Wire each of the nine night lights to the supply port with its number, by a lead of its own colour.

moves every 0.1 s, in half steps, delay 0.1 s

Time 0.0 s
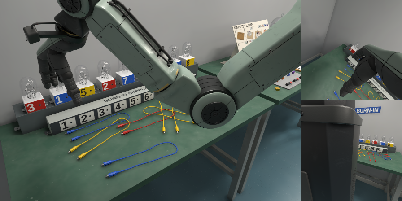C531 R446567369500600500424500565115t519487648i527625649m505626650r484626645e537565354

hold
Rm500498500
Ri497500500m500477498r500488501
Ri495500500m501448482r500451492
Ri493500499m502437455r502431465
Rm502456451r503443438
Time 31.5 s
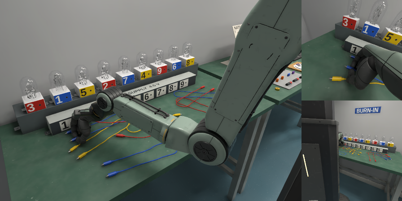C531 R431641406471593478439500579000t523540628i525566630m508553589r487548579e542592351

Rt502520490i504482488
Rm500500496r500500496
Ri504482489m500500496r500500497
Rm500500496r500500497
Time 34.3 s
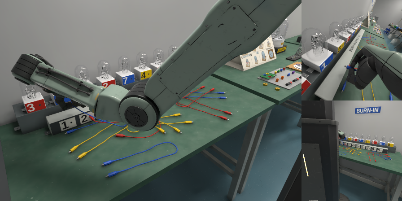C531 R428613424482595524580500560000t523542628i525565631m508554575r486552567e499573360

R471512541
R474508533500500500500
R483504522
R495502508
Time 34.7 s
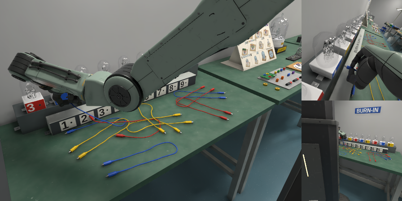C531 R422616432483595525582500557000t523542628i525565631m508554576r486552567e490563366

Rt502518491i503483489
Rt501513493i502487492m500500499r500500499
Rt501509496i502490495
R495500504502502501500
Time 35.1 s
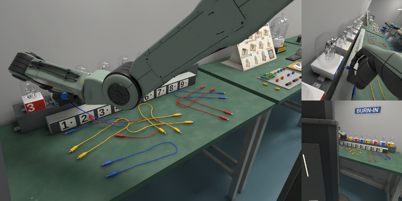C531 R422616433483595525582500557000t522542629i528565631m508554575r487552566e489562367

R490498512r500500501
R489498514501504503500t502510495m500500501
R491498513
R491498511500504500500
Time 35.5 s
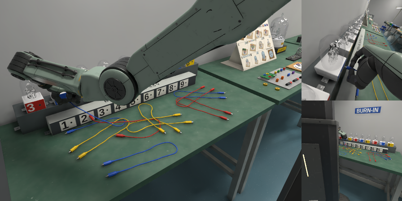C531 R420616435482595526583501555000t522542629i527565631m508554575r486552567e487559368

R492498509500506500500t502511494
R490498508t503513493i500488493
Rt505515492i501486491
Rt506516491i501485490
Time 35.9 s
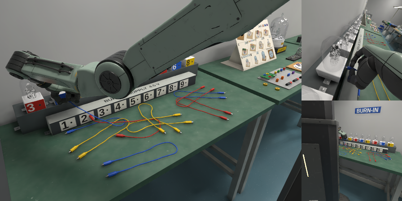C531 R419616436483595526585500553000t520542629i527565631m508554576r486552567e484556370

Rt506519490i503483489
Rt506521488i504481487
hold
R497500508
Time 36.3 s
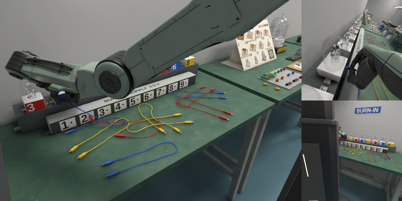C531 R419616436483595526585500553000t520542628i525565631m508554576r486552567e484556369

Rt507523486i505479485
Rt507524485i504478484
R496498507500502500500i505478484
R494498510t507524486
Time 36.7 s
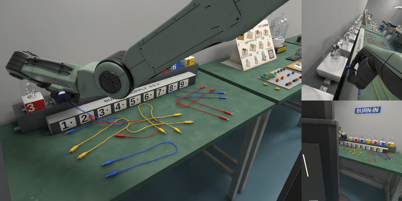C531 R419616436483595526585500553000t521543628i525565631m508554576r486552567e484556370

R492498512
R492496512498502499500
R490496512
R487498516497502501500
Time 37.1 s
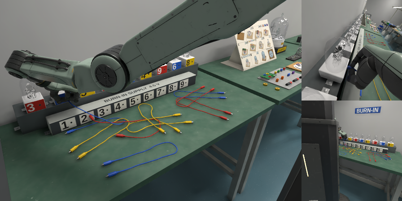C531 R418616437484595526586500552000t521543628i525565631m508554576r486552567e482553371

R489498514499502502500
R489496514t505523486
R487494513
R488496511500500500500
